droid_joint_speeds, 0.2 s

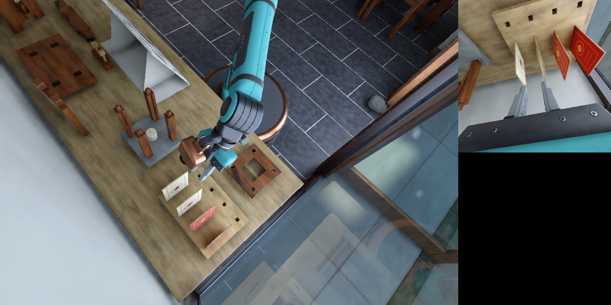R joints -61 1 95 -25 57 48, 480 581 233, 53 22 -82, -37 93 1, 28. Camera 561 812 919, -25 -35 -90, -93 34 12

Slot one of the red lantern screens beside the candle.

[-0.19, 0.28, -0.19, -0.23, -0.03, 0.31, 0.75]
